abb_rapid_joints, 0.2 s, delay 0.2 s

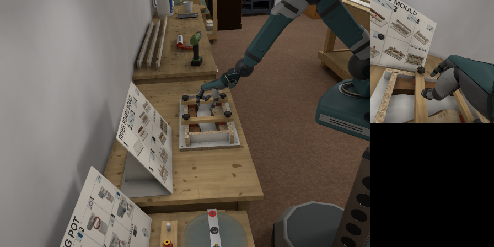R joints -32 34 115 -18 19, 554 336 103, 10 29 -95, 94 28 19, 27, tips 15 18 124, 15 76 125, 7 44 74. Torso joints 714. Base. Camera -182 1160 732, 61 -58 -54, -72 -69 -7
MoveAbsJ [-31.8,33.6,115.0,-18.4,18.9], vmax, fine, tool0;
g_MoveTo 26.5;
Set_thumb [14.9,18.0,124.2];
Set_index [15.3,75.5,125.1];
Set_middle [6.6,43.5,74.1];
Set_torso [713.8];
Set_base [0.0,0.0,0.0];

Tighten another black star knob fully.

MoveAbsJ [-32.1,29.8,119.3,-16.1,2.5], vmax, fine, tool0;
g_MoveTo 27.0;
Set_thumb [14.9,17.3,124.5];
Set_index [15.2,76.3,125.1];
Set_middle [6.6,43.5,74.2];
